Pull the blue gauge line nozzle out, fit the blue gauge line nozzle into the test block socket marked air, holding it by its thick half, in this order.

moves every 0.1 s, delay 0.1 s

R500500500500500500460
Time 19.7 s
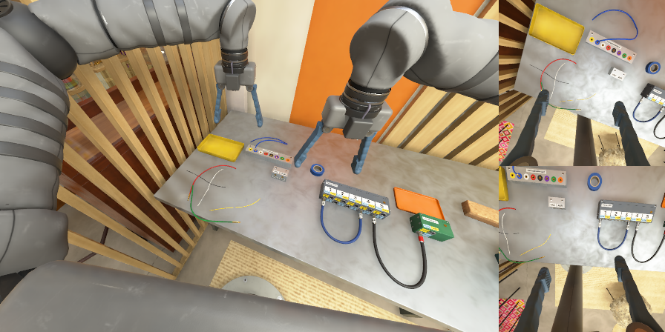C550 R548580318500600500599500484124e625530289 L492580365500600500599500485124e418518328

R499501502500501501460
R498504505499503502460
R496508511497507505500
R493514517496511508460
R491518522495514511460
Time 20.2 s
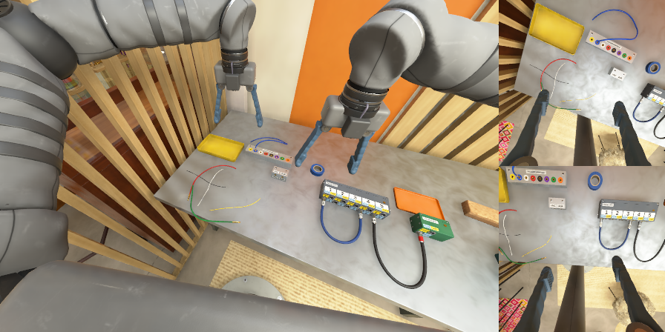C550 R548581319498600499598502481103e625532289 L492580365500600500599500485124e418518328

R490520526494516513460
R489520528494517514464
R489521528494518514500
R489521528494518514500
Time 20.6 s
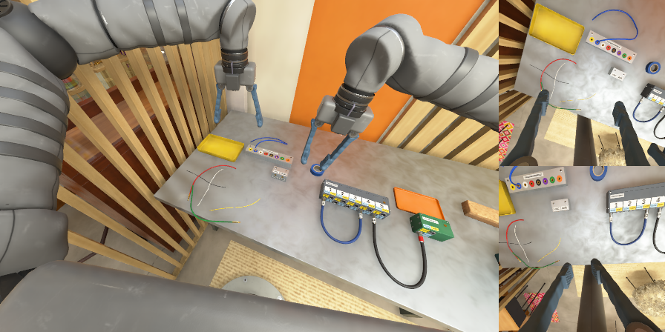C550 R545587328483598493592514463031e626542291 L492580365500600500599500485124e418518328

R489521528493518513500
R489521529494518513500
R488521529494518514500
R489521529494518514500
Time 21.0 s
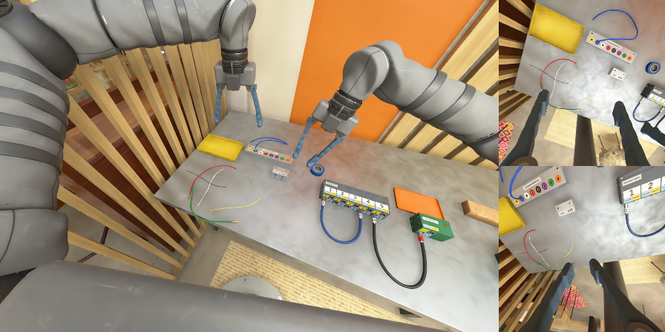C550 R541594337466594491579523443031e626552292 L492580365500600500599500485124e418518328

R489521529494518514500
R489521529494518514500
R489521529494518514500
R489521529494518514500
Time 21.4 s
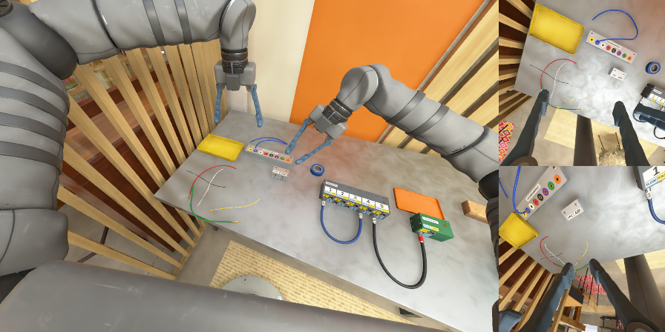C550 R537602347449586493561530426031e625563292 L492580365500600500599500485124e418518328

R489520529494518513500
R489520529494518513500
R490520530494518513500
R490521530494518514500
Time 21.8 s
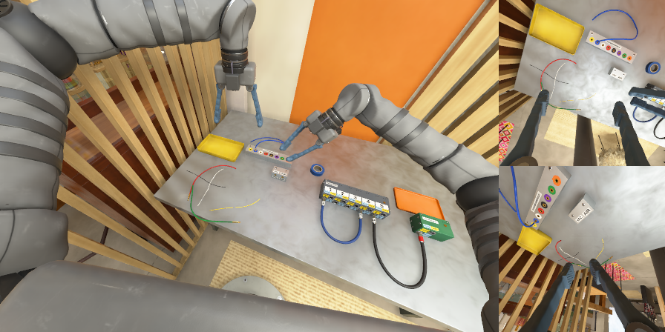C550 R533609357436576499539531413031e622574291 L492580365500600500599500485124e418518328

R489521530494518514500
R489521530494518514500
R490520530494518514500e486534494
R490520530494518514500
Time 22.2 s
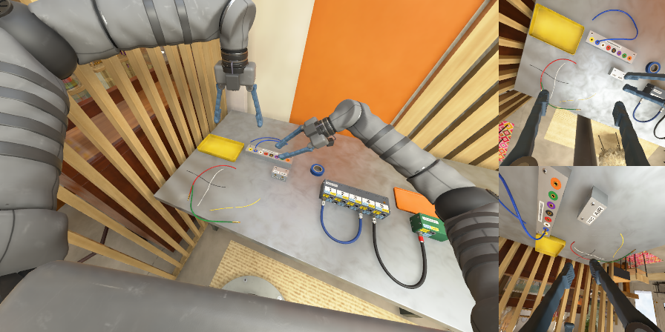C550 R530616368425565508515528405031e618584290 L492580365500600500599500485124e418518328

R490520530494518513500
R490520530494518513500
R490521530494519513500
R491521530494519514500
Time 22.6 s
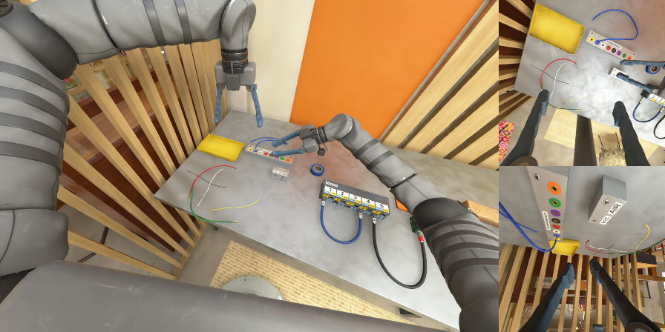C550 R526622378418554519491521403031e613595289 L492580365500600500599500485124e418518328

R490521530494519514500
R490520530494518513500
R490520530494517513500
R487519528495515511500
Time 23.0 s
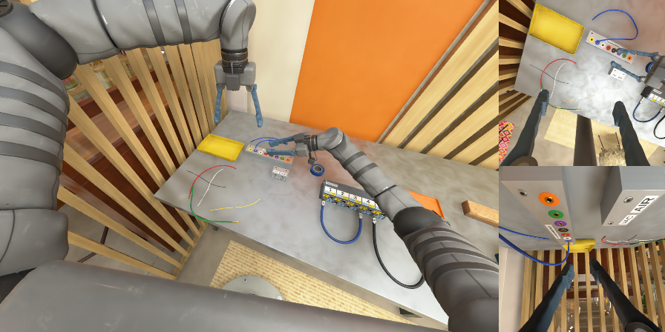C550 R523630389416542534467510406031e605604288 L492580365500600500599500485124e418518328

R484520524497512508500
R483516518498508505500
R486512513
R491507508
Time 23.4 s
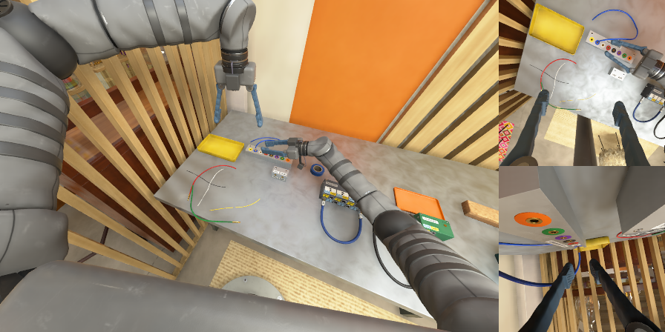C550 R518636397417535544453501411031e596610289 L492580365500600500599500485124e418518328

hold
R498501501
hold
hold
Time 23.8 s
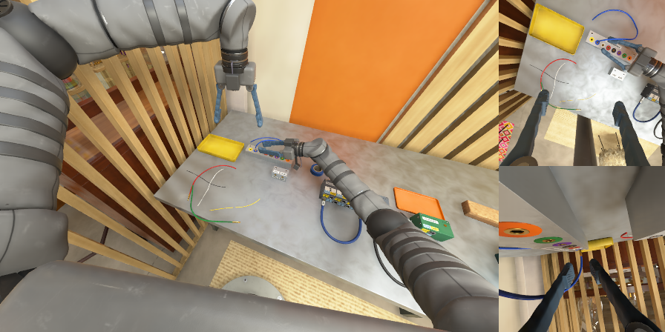C550 R516638399418534545452500412031e593610290 L492580365500600500599500485124e418518328

hold
R495503503
R489506506
R484509508
R483511509
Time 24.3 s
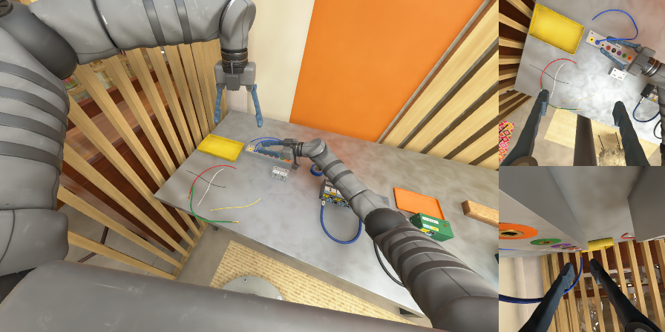C550 R514639400418534545452500412031e591610291 L492580365500600500599500485124e418518328

R485510508
R487508507
R492505505
R494503503
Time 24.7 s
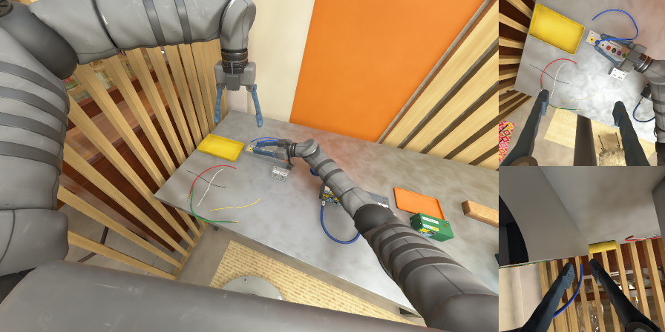C550 R509642402417534545452500412031e585610294 L492580365500600500599500485124e418518328

hold
hold
R500501500
R500501500500500500469
hold
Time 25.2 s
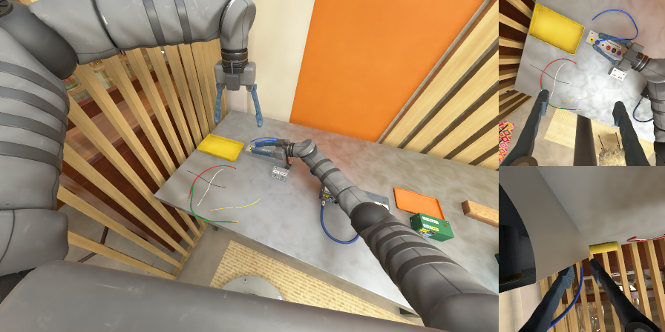C550 R508643404418534545452500412031e583609294 L492580365500600500599500485124e418518328

hold
hold
hold
hold
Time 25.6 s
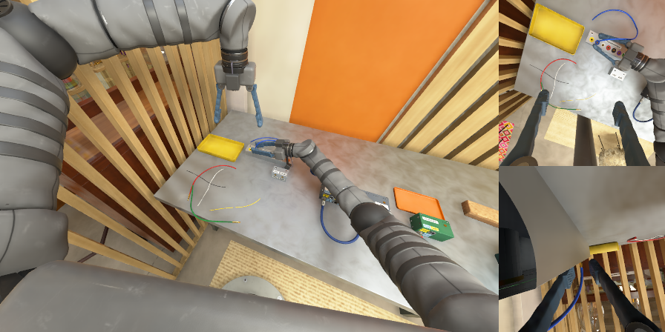C550 R508643404418534545452500412020e583609294 L492580365500600500599500485124e418518328

hold
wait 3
R500497500
R500493500
R500488500
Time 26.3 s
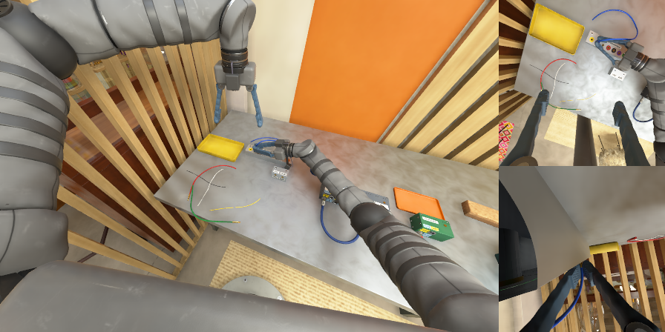C550 R508643404418534545452500412004e583609294 L492580365500600500599500485124e418518328

R500483500
R500481500
R500484500
R500488500
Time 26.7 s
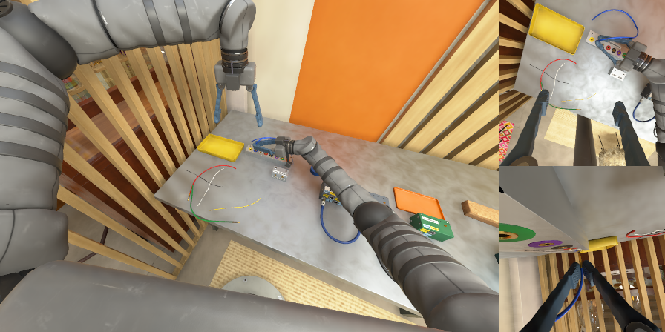C550 R508639404418534545452500412004e585608295 L492580365500600500599500485124e418518328

hold
hold
hold
R500499499501499498500
R499498498501497496500
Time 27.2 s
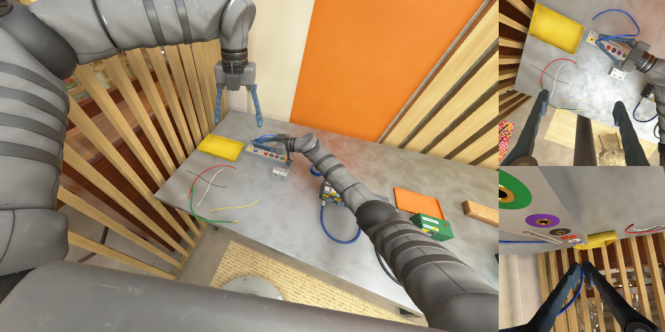C550 R508636404418534545452500412004e587607295 L492580365500600500599500485124e418518328

R499495496503494491500
R498494493504490488500
R498493489505488485500
R499494485506486483500
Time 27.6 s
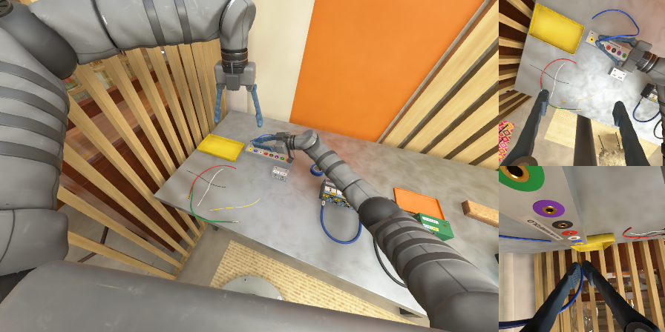C550 R507634402418540541458507410004e588604297 L492580365500600500599500485124e418518328

R501494482506486482500
R503495479506486482500
R504496476506486482500
R505498474506486482500e514482504
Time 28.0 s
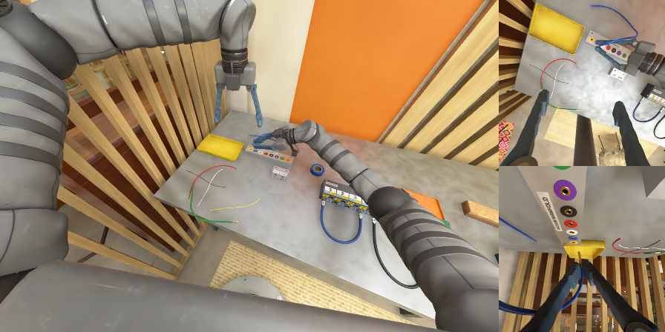C550 R507633398421552533473519406004e593597300 L492580365500600500599500485124e418518328

R505500472505485482500
R507501470505485482500
R508502468505485482500
R509503467506486482500
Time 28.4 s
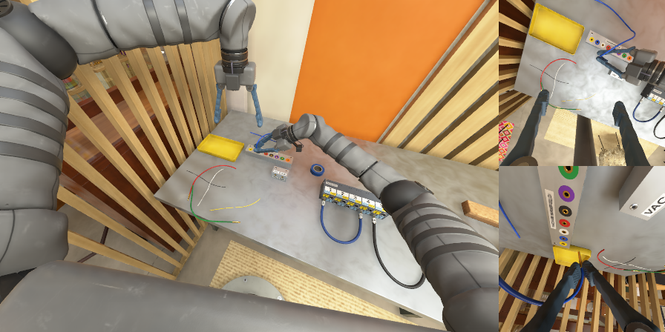C550 R509632387430567524497530405004e598591301 L492580365500600500599500485124e418518328

R510504466506486482500
R511505466506486482500
R512506466505486482500
R512507466505486482500
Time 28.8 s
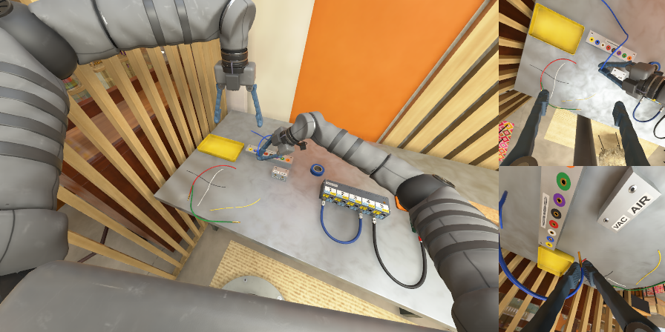C550 R512633376443580519519536409004e605584300 L492580365500600500599500485124e418518328

R513508466505486482500
R514509467506486482500
R514510469506486482500
R515511470505486482500
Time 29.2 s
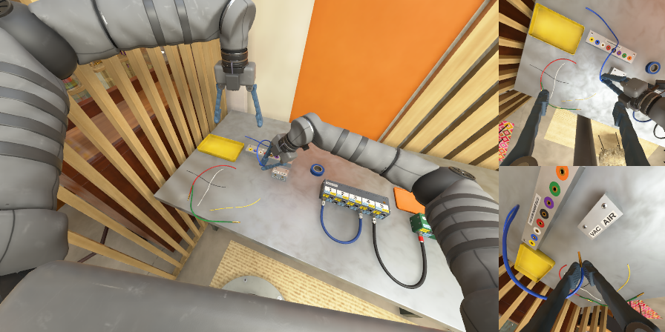C550 R516636364458589517541536416004e609578300 L492580365500600500599500485124e418518328

R514511472505486482500
R515511474505486482500
R515512477506486482500
R515512480506486482500
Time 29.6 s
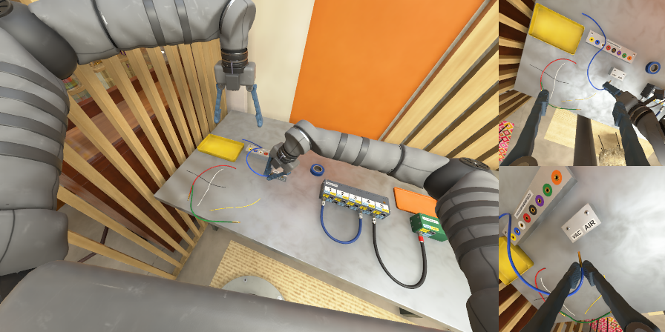C550 R521640354474595518561530427004e610571301 L492580365500600500599500485124e418518328

R514513484506486482500
R514513487506486482500
R514514491506486482500
R514513495506487482500
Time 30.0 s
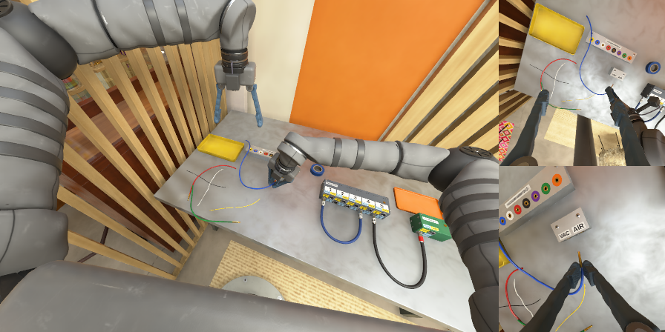C550 R526644348491597522578520441004e609566304 L492580365500600500599500485124e418518328

R513513500505487483500e483491511
R512512504505488484500
R511510508504491487500
R509507511503494491500
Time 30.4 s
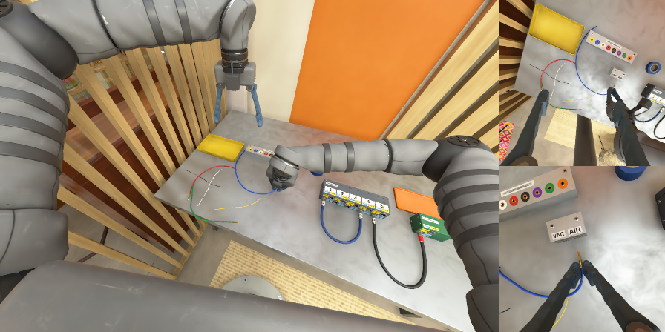C550 R531649347507596528589507455004e603562307 L493580365500600500599500485124e418518328

R506504510
R505502508501498498500
hold
R501500502
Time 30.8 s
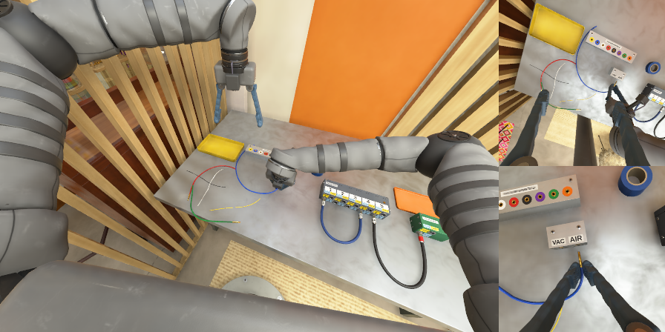C550 R534651350513594531592500460004e601561309 L492580365500600500599500485124e418518328

hold
hold
R500499501
R501499503
R502499505
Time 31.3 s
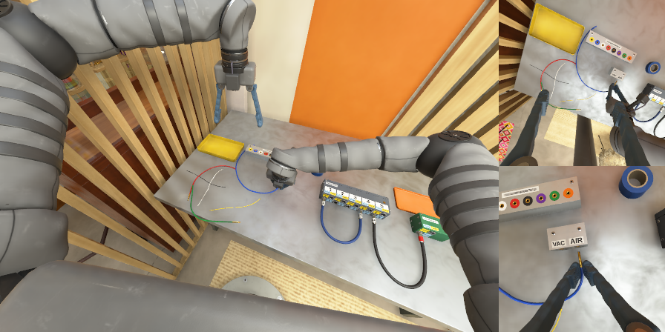C550 R534650351513594532592500461004e601561309 L492580365500600500599500485124e418518328

R502500506
R502500506
R502500506
R502500506
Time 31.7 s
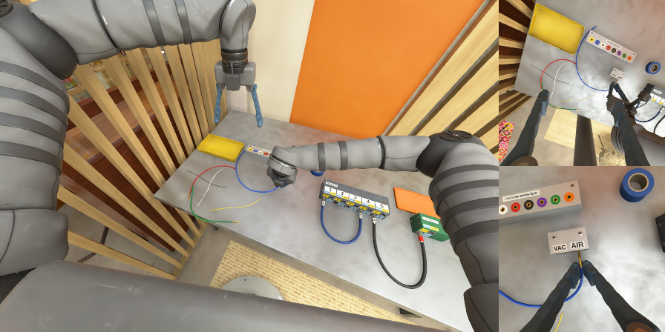C550 R535650353513594532592500461004e601561309 L492580365500600500599500485124e418518328

R503500506
R502500505
hold
hold
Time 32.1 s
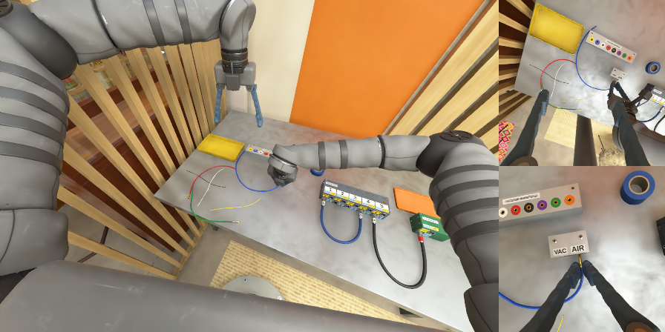C550 R535650355513594532592500461004e601561309 L492580365500600500599500485124e418518328

hold
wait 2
R501500502
R501499503
R502499505
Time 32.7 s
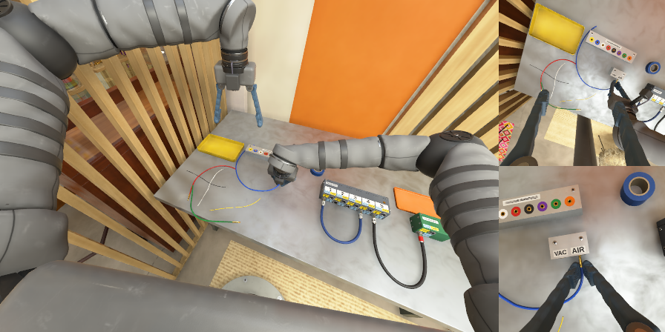C550 R536650355513594532592500461004e601561309 L492580365500600500599500485124e418518328

R503499507
R503499508
R504499509
R504499509
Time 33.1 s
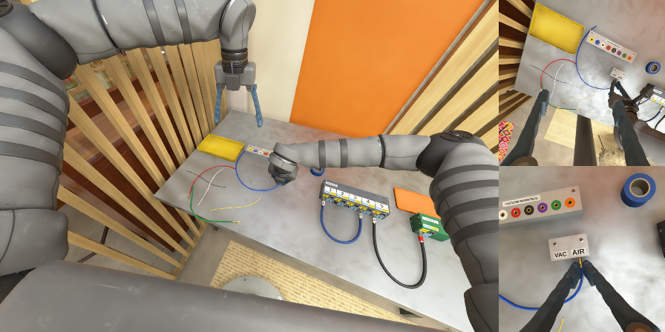C550 R536650356513594531592500461004e601561309 L492580365500600500599500485124e418518328

hold
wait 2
R501500503
R501500501
R500500500
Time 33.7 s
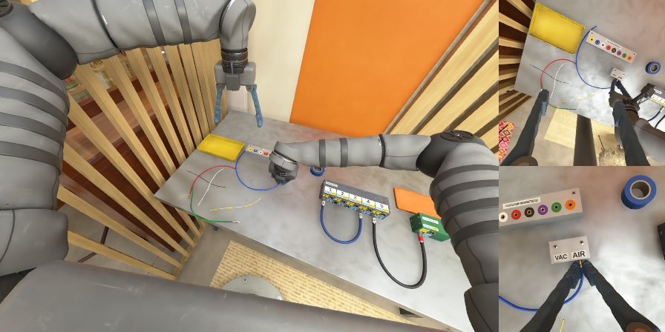C550 R536650357513594531592500461004e601561309 L493580365500600500599500485124e418518328

R500499499
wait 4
R499500498
hold
hold
R500500500
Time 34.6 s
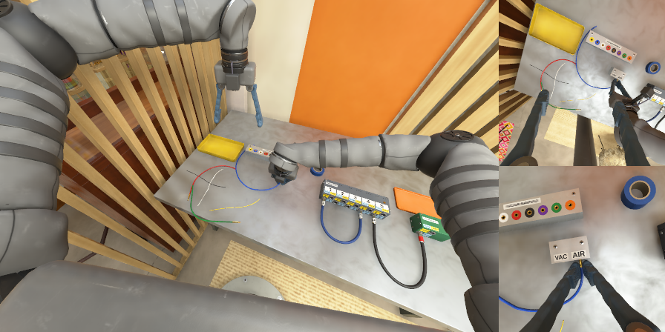C550 R536650357513594532592501461004e601560309 L492580365500600500599500485124e418518327

hold
hold
hold
R500500500500500500519
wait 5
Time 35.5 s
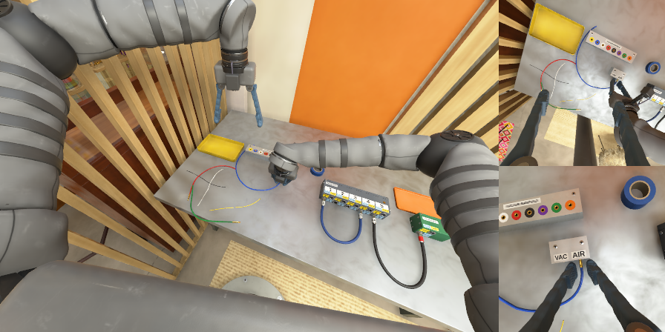C550 R536650357513594532592500461019e601560309 L492580365500600500599500485124e418518328

hold
R499497499
R499494497
R498487495
R498480493
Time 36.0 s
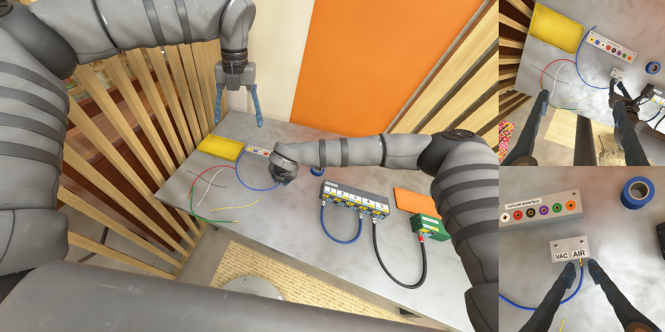C550 R536650357513594532592501461025e601560309 L492580365500600500599500485124e418518328

R497471491
R496463490
R496457490
R496455490
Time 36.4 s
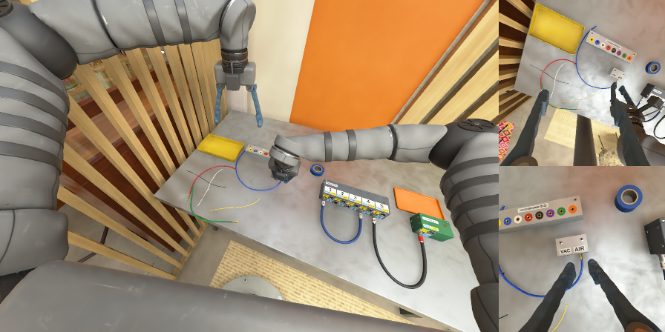C550 R535639353513594532592501461025e602554309 L492580365500600500599500485124e418518328

R497461492
R497471494
R499484496
hold
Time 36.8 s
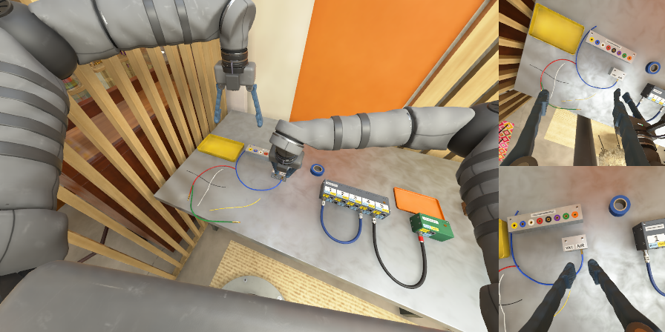C550 R534627351513594532592501461025e603545308 L492580365500600500599500485124e418518328

hold
R500499500
hold
hold
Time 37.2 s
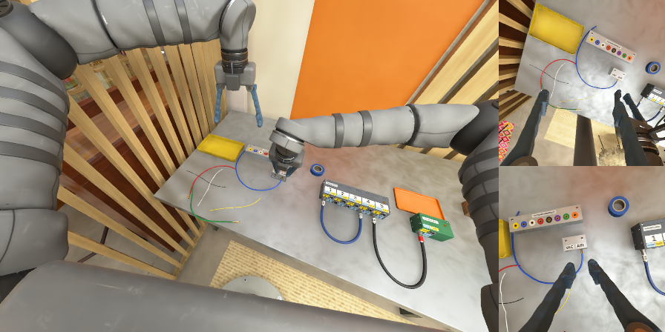C550 R534625351513594532592501461025e603543308 L492580365500600500599500485124e418518328

hold
hold
hold
hold
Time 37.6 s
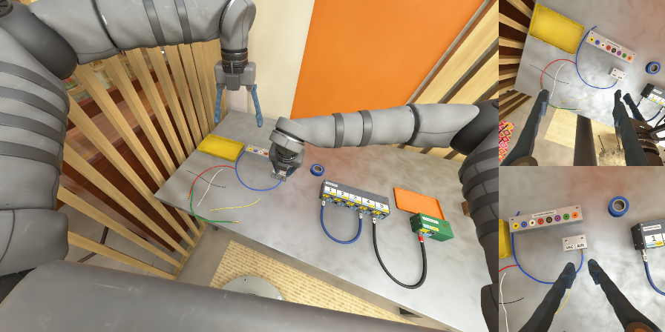C550 R534625351513594532592500461025e603543308 L492580365500600500599500485124e418518328

hold
hold
hold
hold
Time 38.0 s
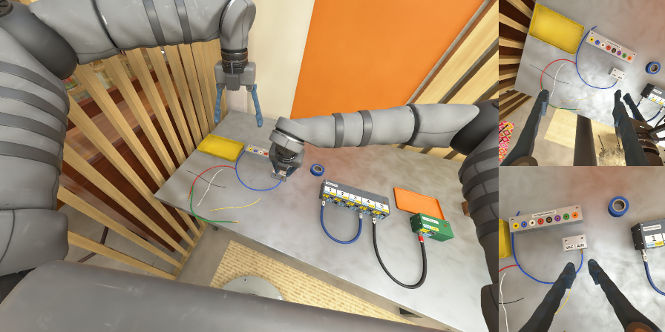C550 R534625351513594532592500461025e603543308 L492580365500600500599500485124e418518328

done
